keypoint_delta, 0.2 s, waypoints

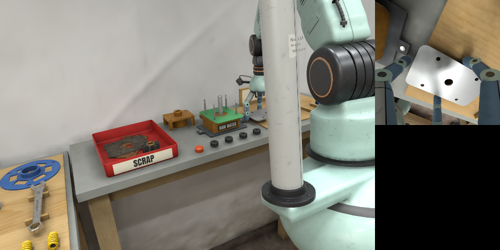R 246 389 1003, 0 100 -1, 92 0 38, 110, tips 0 -65 148, 54 30 149, -55 31 149. Base. Camera 408, -3 38 92, 100 9 0

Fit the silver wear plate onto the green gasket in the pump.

R500505499485500495515501507t500494499i507505498m494504498 B500500500
